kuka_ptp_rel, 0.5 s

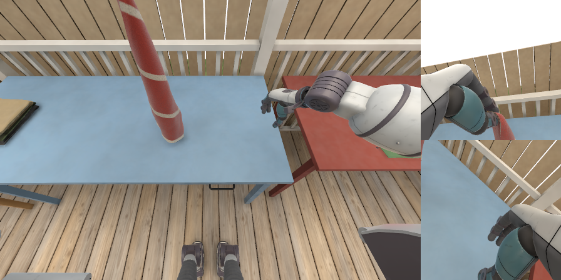R joints 58 69 -58 128 48 -61 42, 570 -253 993, 0 0 -100, 95 31 0, 60, tips 21 18 153, 30 98 154, 6 98 155. L joints 85 52 -30 128 57 -103 73, 616 222 1429, 34 -29 -90, -92 -29 -26, 0, tips 20 -46 154, 30 -62 155, 5 -61 154. Torso joints 540. Base. Head 0 58. Camera 135 0 1503, 53 0 -85, 0 -100 0

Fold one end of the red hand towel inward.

R: GRIP(59.7)
